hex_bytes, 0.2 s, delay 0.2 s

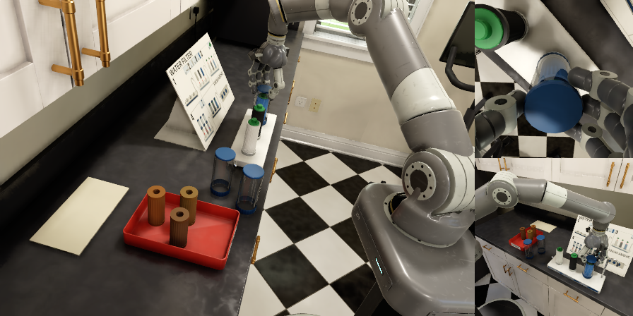R 180 556 1162, 0 100 0, -52 0 85, 52, tips 0 -39 175, 30 23 178, 0 37 178, -30 21 178. Camera 1640, 8 60 79, 99 -14 0

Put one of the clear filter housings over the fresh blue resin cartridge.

8028068028167F3D15C04800800800800800800800800800800800800
